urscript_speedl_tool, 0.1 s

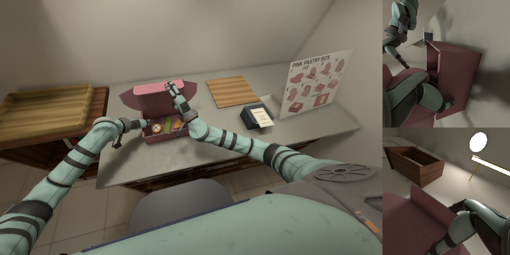R -80 391 405, -57 26 78, -16 -97 21, 81, tips 13 -11 103, 18 83 106, 3 89 105. L -229 541 359, -16 77 62, -97 0 -25, 5, tips 13 -33 104, 18 -49 104, 4 -50 105. Base. Head -14 53. Camera 1396, 2 85 53, 100 -2 0

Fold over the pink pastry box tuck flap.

speedl(in_tool([-0.002, -0.085, 0.002, 0.31, 0.00, -0.02]), a=5) # right
rq_move(0) # right
set_thumb([0.000, 0.000, 0.000]) # right
set_index([-0.001, 0.010, -0.001]) # right
set_middle([0.000, 0.000, 0.000]) # right
speedl(in_tool([0.000, 0.000, 0.000, 0.00, 0.00, 0.00]), a=5) # left
rq_move(255) # left
set_thumb([0.000, 0.000, 0.000]) # left
set_index([0.000, 0.000, 0.000]) # left
set_middle([0.000, 0.000, 0.000]) # left
set_base([0.000, 0.000, 0.00])
set_head([0.00, 0.00])
